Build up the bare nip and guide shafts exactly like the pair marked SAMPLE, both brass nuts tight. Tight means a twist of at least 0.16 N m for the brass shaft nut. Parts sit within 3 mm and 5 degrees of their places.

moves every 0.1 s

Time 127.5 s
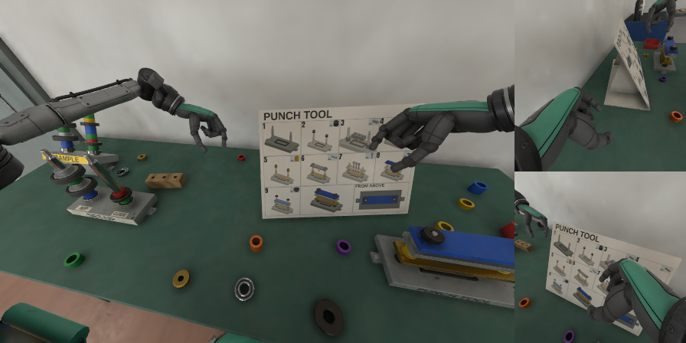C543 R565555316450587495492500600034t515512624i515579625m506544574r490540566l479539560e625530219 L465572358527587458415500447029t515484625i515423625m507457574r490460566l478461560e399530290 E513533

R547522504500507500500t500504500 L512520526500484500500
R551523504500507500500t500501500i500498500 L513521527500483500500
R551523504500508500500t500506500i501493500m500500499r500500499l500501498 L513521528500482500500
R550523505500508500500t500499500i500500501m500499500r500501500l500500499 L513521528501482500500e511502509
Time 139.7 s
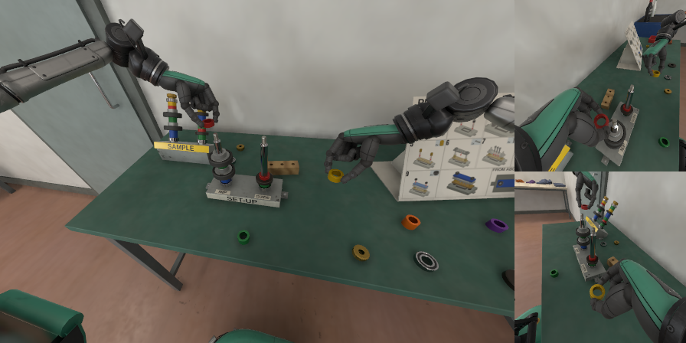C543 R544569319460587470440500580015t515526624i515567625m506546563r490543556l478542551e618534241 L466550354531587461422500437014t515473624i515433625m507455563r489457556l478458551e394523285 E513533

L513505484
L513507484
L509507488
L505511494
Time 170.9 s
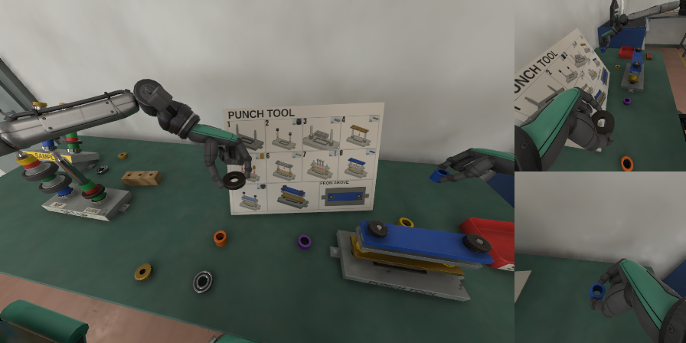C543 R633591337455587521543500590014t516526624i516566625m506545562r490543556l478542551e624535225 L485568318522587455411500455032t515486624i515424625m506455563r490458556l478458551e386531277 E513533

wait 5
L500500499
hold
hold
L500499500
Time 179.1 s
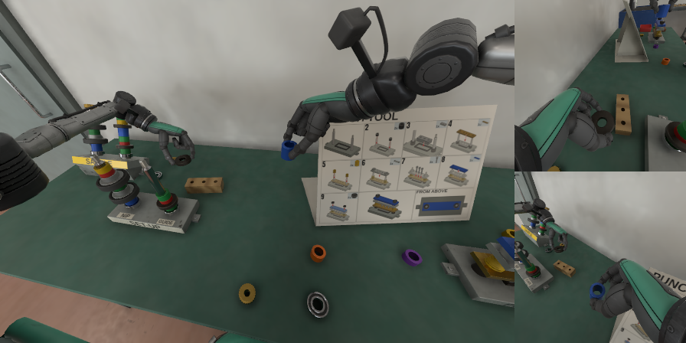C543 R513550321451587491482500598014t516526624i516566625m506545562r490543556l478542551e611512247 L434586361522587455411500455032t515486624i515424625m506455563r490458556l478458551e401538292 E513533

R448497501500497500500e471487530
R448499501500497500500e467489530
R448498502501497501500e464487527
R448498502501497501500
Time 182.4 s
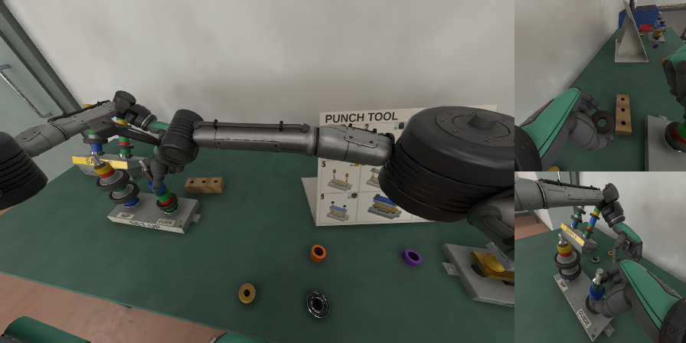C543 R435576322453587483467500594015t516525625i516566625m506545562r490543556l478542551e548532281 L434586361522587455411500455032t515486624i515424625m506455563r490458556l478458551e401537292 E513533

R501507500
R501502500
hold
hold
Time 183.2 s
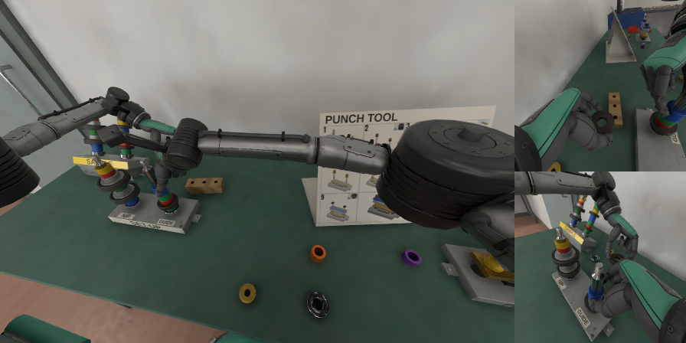C543 R438578323453587484467500594016t517524625i515566625m506545562r490543556l478542551e551534282 L430582356517587453406500466032t515486624i515424625m506455563r490458556l478458551e399536291 E513533

R544488506500498500500t499498500i499502500 L494470473500518500500
R552488499500495500500t499494500i500507500m500499504r500498503l501498502e549496496 L502466471500518500500
R555489492500493500500t499492500i500510500m500499506r500499503l500499502e554496491 L511462471500517500500
R554491488499492500500m500500506r500498506l501498506e554498487 L518460473500516500500
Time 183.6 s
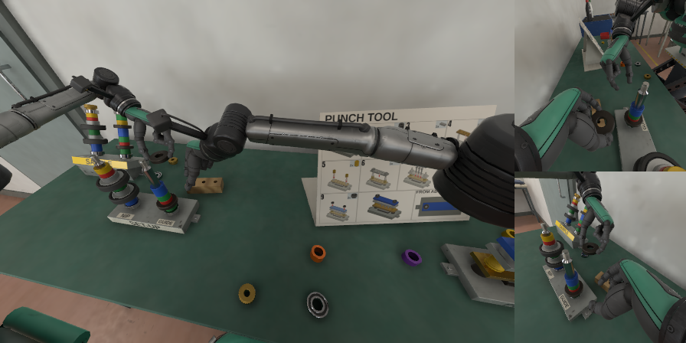C543 R455574324454587482464499593021t516521625i515571625m506544564r490542558l478541552e569532280 L428571346506587451401500488032t515486624i515424625m506455563r490458556l478458551e395531286 E513533

R554491487499492500500m500500506r500500504l500500504e552500483 L519460475499515500500e498486497
R555492488499493500500m500500506r500500504l500500502e550503479 L517463477499515500500e501487501
R555491488500493500500r500500502l500500502e547503476 L513467482499514500500
R555492488500493500500r500500502e544504473 L509475487500512500500
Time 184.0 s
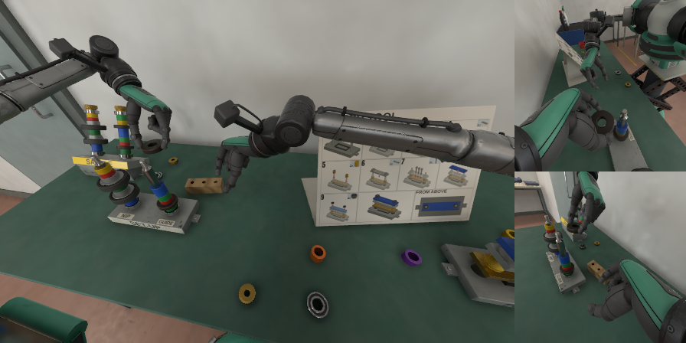C543 R477570319455587478455500589029t515516625i515577625m506544573r490541563l478540556e591533271 L435555336495587451400500510032t515486624i515424625m506455563r490458556l478458551e394527286 E513533

R555492490499493500500m500500501r500500502e541505471 L505486493500507500500
R555491492499492500500l501500501e536505470
R555492492499492500500r500499501
R555492493500492500500r500499501l500500501
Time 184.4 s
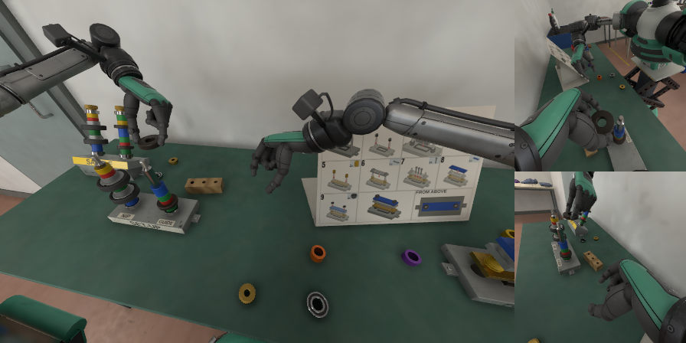C543 R503567315458587473445499584029t515516625i515577625m506544574r490541565l479540559e606536259 L436550333491587451402500518032t515486624i515424625m506455563r490458556l478458551e395525287 E513533

R556492495500492499500l500499501
R556492497500493499500
R556492498499495500500e519501472
R557493499499498500500e517498472
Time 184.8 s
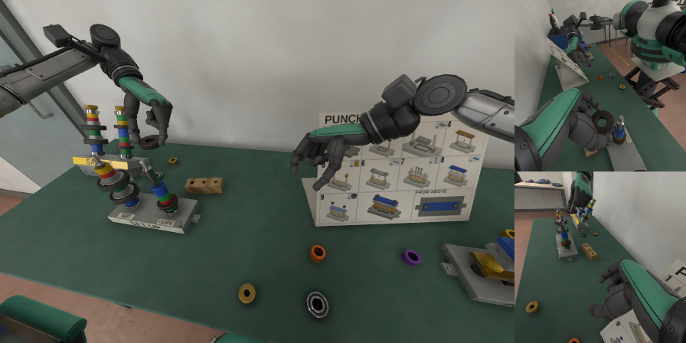C543 R527564313461587470438500579029t515516625i515577625m506544574r490540566l478539560e616537246 L436550333491587451402500518032t515486624i515424625m506455563r490458556l478458551e395525287 E513533

R557493501
R556492504
R556493506500500500500
R555494507
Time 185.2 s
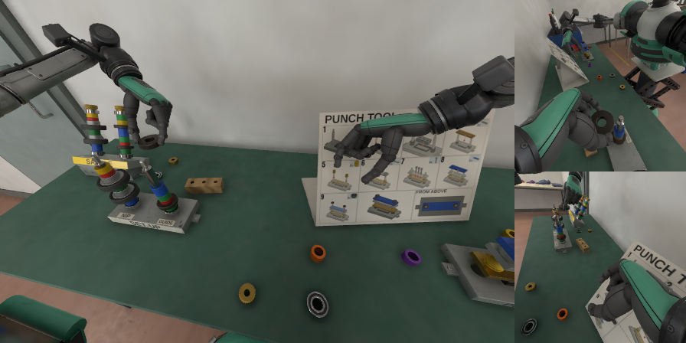C543 R551561314461587470438500579029t515516625i515577625m506544574r490540566l478539560e621537237 L436550333491587451402500518032t515486624i515424625m506455563r490458556l478458551e395525287 E513533

R556496507e504498490
R556499506499501500500e503498492
R556502503e503498492
R552505501
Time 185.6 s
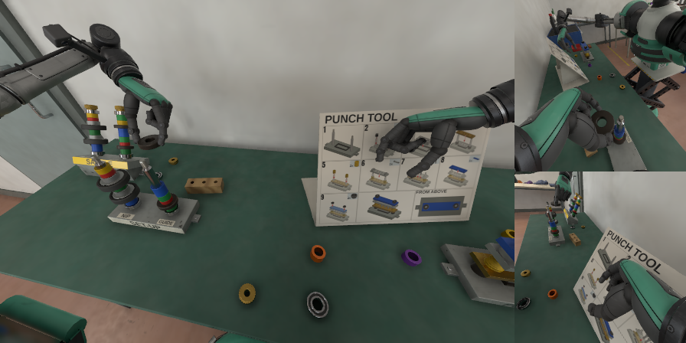C543 R574560316460586469439500579029t515516625i515577625m506544574r490540566l478539560e622537232 L436550333491587451402500518032t515486624i515424625m506455563r490458556l478458551e395525287 E513533

R533504500
Lt500482498r500499499
hold
hold
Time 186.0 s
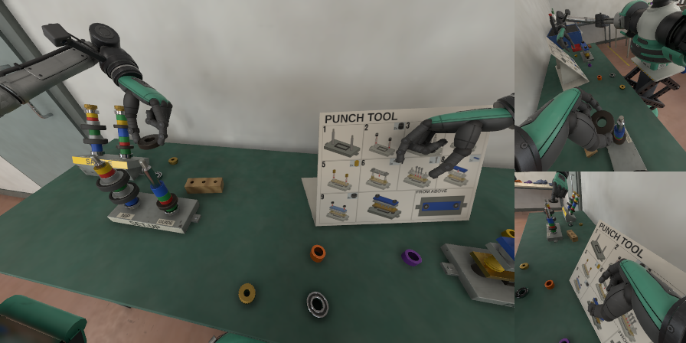C543 R583561316460586469439500579029t515516625i515577625m506544574r490540566l478539560e622537232 L436550333491587451402500518032t514487624i515424625m506455563r490457556l478458551e395525287 E513533

hold
hold
L501498499
hold
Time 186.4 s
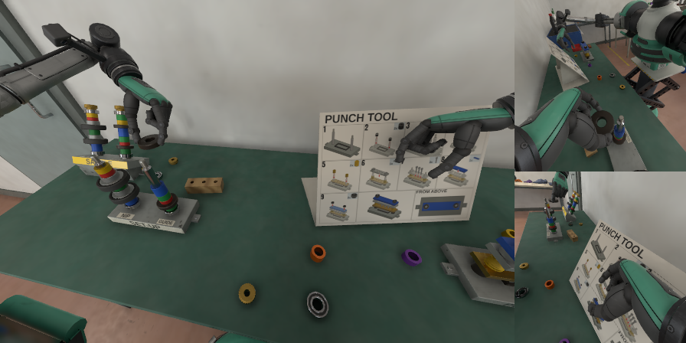C543 R583561316460586469439500579029t515516625i515577625m506544574r490540566l478539560e622537232 L436550333491587451402500518032t514487625i515425625m506455563r490457555l478458551e395525287 E513533

hold
L500499500
Lt502481497i502517497
R502500499501501500500 L500499498
R512505497501503500500 L499501487
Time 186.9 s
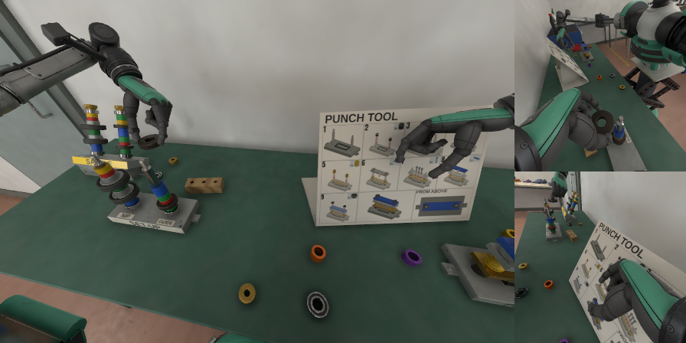C543 R583562316460587470440500580029t515516625i515577625m506544574r490540566l478539560e623537231 L436550333491587451402500518032t514486624i515424625m506455563r490457555l478458551e395525286 E513533

R524511494500506500500 L498502476
R536516491500509500500 L497503472
R544518489500511500500 L498503475
R547521489500512500500 L499507484
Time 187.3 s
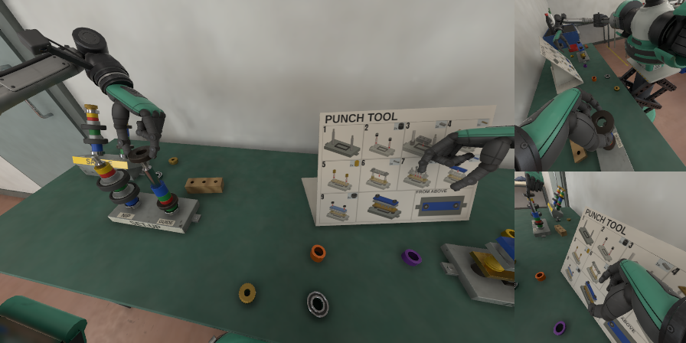C543 R596568313457587475449500586029t515516625i515577625m506544574r490540566l478539560e625538224 L436552323491587451402500518032t514486624i515424625m506455563r490457555l478458551e388528279 E513533

R547522489500512500500 L499511492
R547521489500511500500 L499515498t503482497
R547521489500511500500 L500516500
R546521489500512500500 L500517500
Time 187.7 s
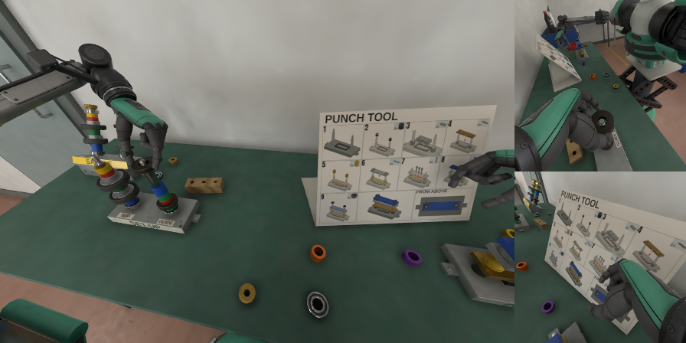C543 R618578308453586483466500594029t515516625i515577625m506544574r490540566l478539560e626539216 L435558321491587451402500518032t516486624i515424625m506455563r490457555l478458551e386530276 E513533

R546521489500512500500 L500519499
R546521489500512500500e501499494 L500526500e499503498
R547522489500511499500 L501532500e499503499
R547521489500511499500 L501526499
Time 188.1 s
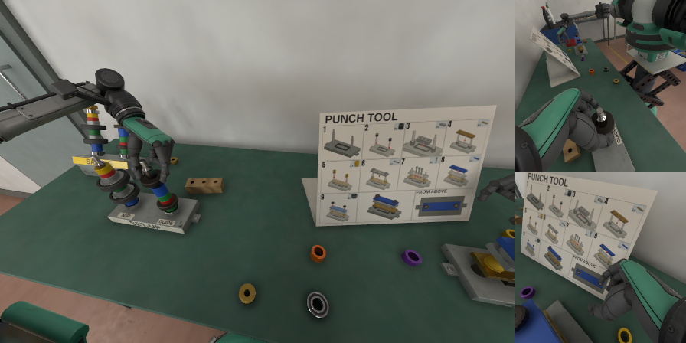C543 R638587304451587491483500598029t515516625i515577625m506544574r490540566l478539560e626540213 L435570321491587451402500518032t516487624i515425625m506455563r490457555l478458551e385531276 E513533

R546522488500512500500 L501517499500500500500
R545522489500512500500 L501507499
R542523490500511500500
R530523493500507499500
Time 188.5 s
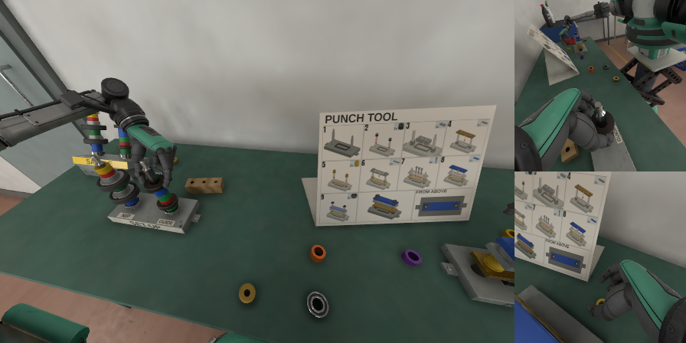C543 R656596299449586500499500600029t515516625i515577625m506544574r490540566l478539560e625543217 L435573321491587451402500518032t516487624i515425625m506455563r490457555l478458551e385532276 E513533

R517522496500504499500
R507513499
R502505499
hold
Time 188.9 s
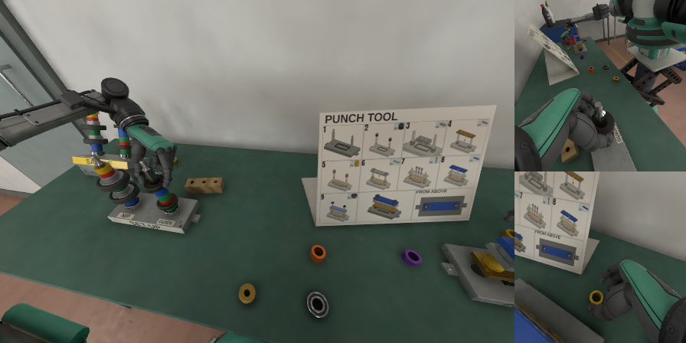C543 R659601299450587501501500600029t515516625i515577625m506544574r490540566l478539560e625546220 L435573321491587451402500518032t516487624i515425625m506455563r490457555l478458551e385532276 E513533

hold
R500506500t499504500i500497500 L501500500t500486499i501512498
R500513499t499506500i500495500 L501500503t500495500i500504500
R500515499t500506500i500495500 L503496514t500501500i500499500
